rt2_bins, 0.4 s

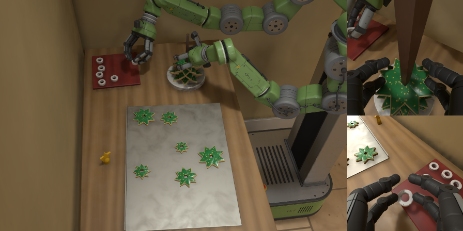R 724 -120 961, 44 62 -65, 81 -58 0, 12, tips 18 -15 145, 18 13 144, -18 20 146, -18 -20 146. L 525 -98 969, 41 -65 -64, -84 -54 0, 51, tips 18 34 146, 18 -33 146, -18 -42 146, -18 42 147. Base. Camera 720 1025 2013, -8 -62 -78, -99 12 1

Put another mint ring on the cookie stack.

0 103 132 165 128 127 124 231 128 128 128 128 128 128 128 128 128 128 128 128 128 128 136 128 128 128 90 128 135 128 128 120 128 128 122 128 128 135 128 128 128 128
